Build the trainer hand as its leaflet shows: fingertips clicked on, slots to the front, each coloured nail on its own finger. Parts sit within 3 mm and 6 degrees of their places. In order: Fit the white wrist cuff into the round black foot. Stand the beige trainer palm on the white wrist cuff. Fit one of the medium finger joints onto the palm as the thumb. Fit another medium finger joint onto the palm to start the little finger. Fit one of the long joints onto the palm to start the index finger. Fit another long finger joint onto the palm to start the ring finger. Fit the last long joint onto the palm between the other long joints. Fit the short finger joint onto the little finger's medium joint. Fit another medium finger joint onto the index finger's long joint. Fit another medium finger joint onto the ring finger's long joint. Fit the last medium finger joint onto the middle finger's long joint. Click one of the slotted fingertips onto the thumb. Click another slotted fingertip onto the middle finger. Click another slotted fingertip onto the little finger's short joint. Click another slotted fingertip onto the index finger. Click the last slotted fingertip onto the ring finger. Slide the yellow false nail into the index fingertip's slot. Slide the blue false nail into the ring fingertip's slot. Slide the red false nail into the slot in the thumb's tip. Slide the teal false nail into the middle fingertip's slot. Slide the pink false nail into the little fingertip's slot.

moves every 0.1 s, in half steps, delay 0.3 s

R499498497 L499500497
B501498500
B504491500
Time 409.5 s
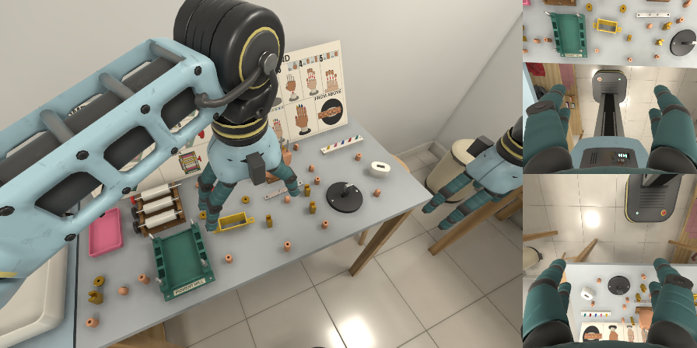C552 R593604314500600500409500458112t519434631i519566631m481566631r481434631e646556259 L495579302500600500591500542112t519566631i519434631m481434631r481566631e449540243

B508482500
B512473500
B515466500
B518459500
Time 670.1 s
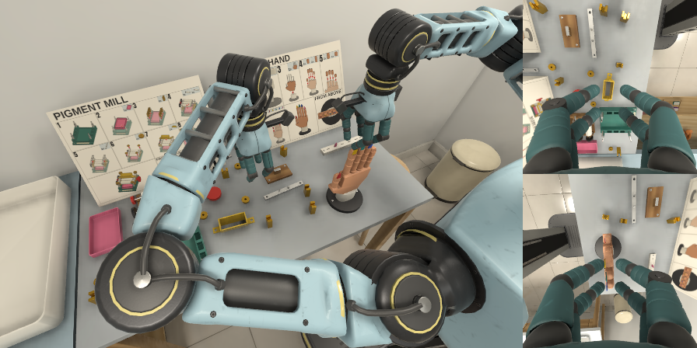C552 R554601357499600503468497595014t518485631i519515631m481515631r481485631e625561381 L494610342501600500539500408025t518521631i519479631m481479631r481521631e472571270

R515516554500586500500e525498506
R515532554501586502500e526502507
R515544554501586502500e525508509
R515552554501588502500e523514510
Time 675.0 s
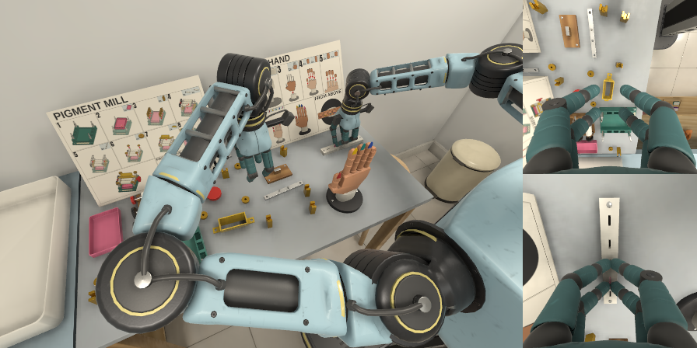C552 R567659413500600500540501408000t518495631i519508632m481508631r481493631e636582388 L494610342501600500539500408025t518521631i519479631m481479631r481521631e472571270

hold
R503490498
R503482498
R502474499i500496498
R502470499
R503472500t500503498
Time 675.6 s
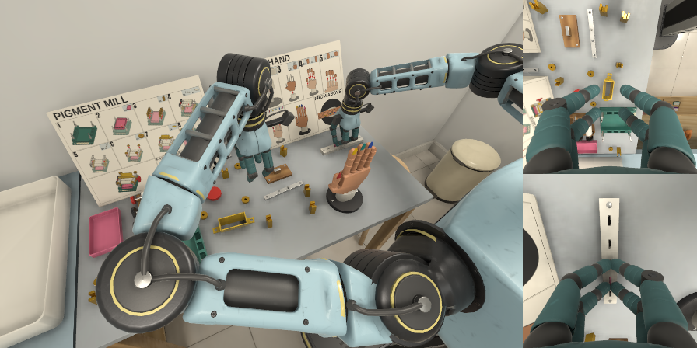C552 R567659413500600501540501408000t518495631i519508631m481508631r481493631e636582388 L494610342501600500539500408025t518521631i519479631m481479631r481521631e472571270

R504476499
R503484500
R502490499t500502499
hold
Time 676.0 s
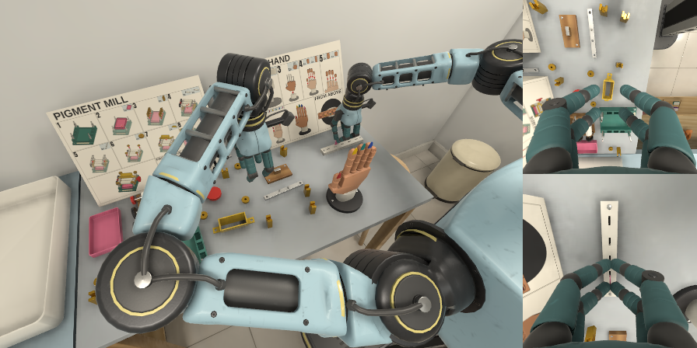C552 R567655413500600501540501408000t518495631i519508631m481508631r481493631e637580388 L494610342501600500539500408025t518521631i519479631m481479631r481521631e472571270

hold
Ri500496498
hold
R503488498
R504470492
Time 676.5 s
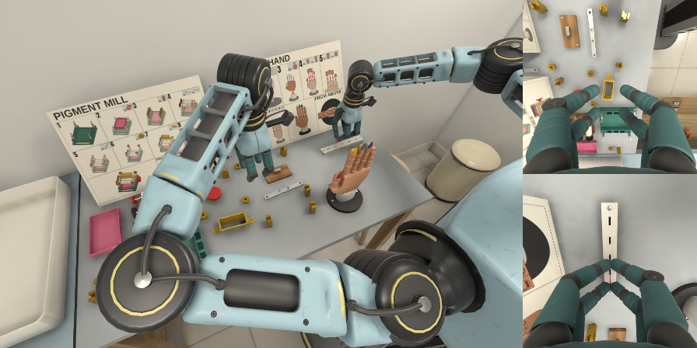C552 R567653413500600500540501408000t518495631i519508631m481508631r481493631e637579388 L494610342501600500539500408025t518521631i519479631m481479631r481521631e472571270

R506446475
R509422450
R512406427501500502500i500497498
R515396409e535438490
R516392401t500502499
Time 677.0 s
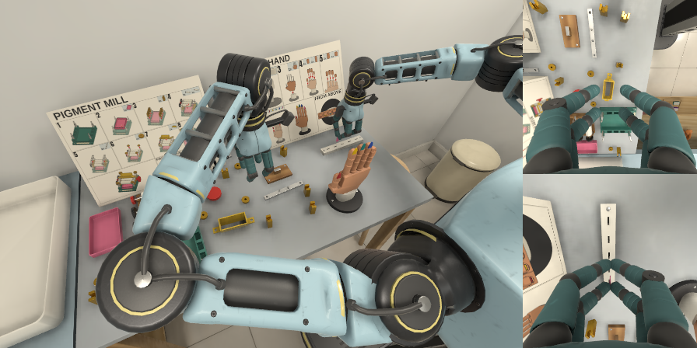C552 R567649412500600501540501408000t518495631i519508631m481508631r481493631e638578388 L494610342501600500539500408025t518521631i519479631m481479631r481521631e472571270

R517390398500500500500
R517390398500500500500
R517390398502500499500
R517390398502500499500
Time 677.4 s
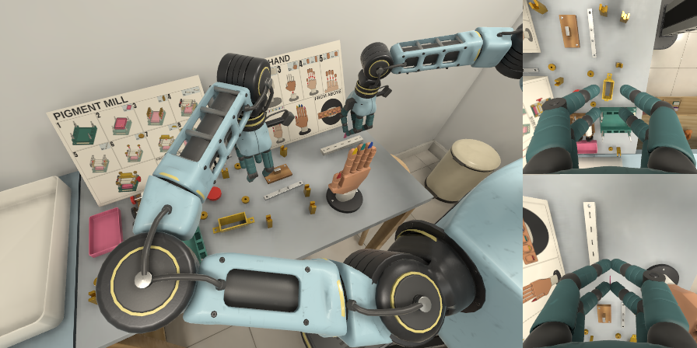C552 R568634399499600502540502408000t518495631i519508630m481508631r481493631e644568387 L495610342501600500539500408025t518521631i519479631m481479631r481521631e472571270

R518392397
R517394398500500500500
R517398398500500500500
R515430409500500500500
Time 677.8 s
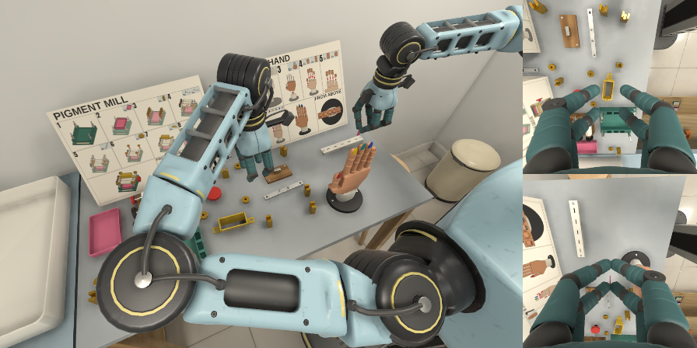C552 R570618385498600503540504408000t518495630i519508630m481508631r481493631e648559383 L494610342501600500539499408025t518521631i519479631m481479631r481521631e472571270

R513484432500500500500e497476487
R509526457
R506544478
R504538489
